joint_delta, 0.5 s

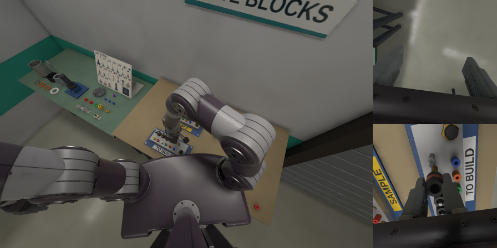R joints -43 20 56 88 0 16 -13, 299 36 110, 0 0 -100, -83 56 0, 27. L joints 91 13 0 130 0 37 -28, 56 484 309, 0 -1 -100, -89 45 -1, 94. Torso joints 857. Base. Camera 4 -4 863, 46 -4 -89, -9 -100 0

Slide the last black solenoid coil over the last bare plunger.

R501529507482499483500473 B500500500
